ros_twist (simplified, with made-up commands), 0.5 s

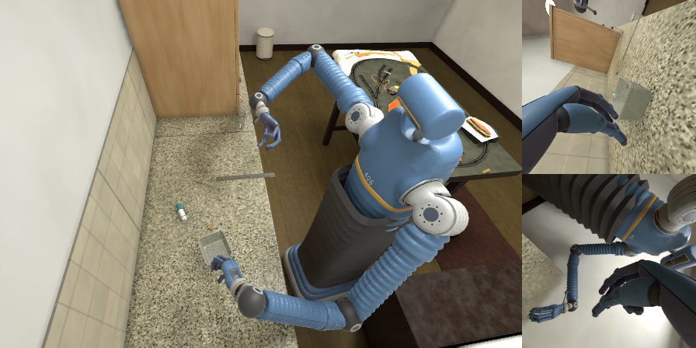R 464 -280 1208, 55 81 -22, -83 56 -1, 22, tips 15 24 144, 24 60 142, 6 60 142, -9 31 71. L 749 151 1004, 47 -30 -83, 6 95 -31, 30, tips 15 -19 144, 23 -64 142, 6 -64 142, -10 -65 137. Camera 742 495 2032, -21 -59 -78, -96 27 5

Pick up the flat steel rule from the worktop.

right_twist: {linear: {x: -0.006, y: 0.007, z: -0.001}, angular: {x: -0.06, y: 0.05, z: -0.02}}
right_gripper: {position: 0.022}
right_thumb: {thumb_x: 0.000, thumb_y: 0.000, thumb_z: 0.000}
right_index: {index_x: 0.000, index_y: 0.000, index_z: 0.000}
right_middle: {middle_x: 0.000, middle_y: 0.000, middle_z: 0.000}
right_ring: {ring_x: 0.000, ring_y: 0.000, ring_z: 0.000}
left_twist: {linear: {x: -0.006, y: -0.022, z: 0.000}, angular: {x: 0.00, y: 0.00, z: -0.02}}
left_gripper: {position: 0.030}
left_thumb: {thumb_x: 0.000, thumb_y: 0.000, thumb_z: 0.000}
left_index: {index_x: 0.000, index_y: 0.000, index_z: 0.000}
left_middle: {middle_x: 0.000, middle_y: 0.000, middle_z: 0.000}
left_ring: {ring_x: 0.000, ring_y: 0.000, ring_z: 0.000}
